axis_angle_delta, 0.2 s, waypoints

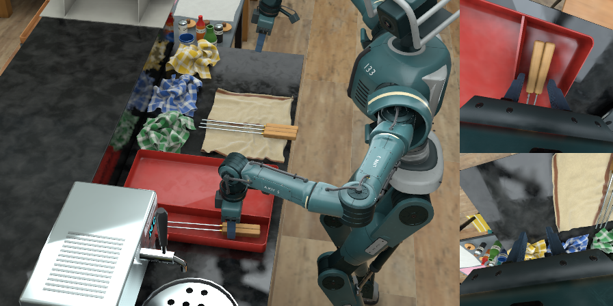R 448 -224 155, 18 0 -98, 0 100 0, 39. L 439 445 26, 0 0 -100, -2 100 0, 47. Base. Camera 290 1627 1359, 10 -74 -67, -99 -14 1

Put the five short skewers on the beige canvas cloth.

right position: 0.0 0.0 0.0
left position: 0.1 0.1 -0.8; rotation: 0.02 0.02 1.00 1.0
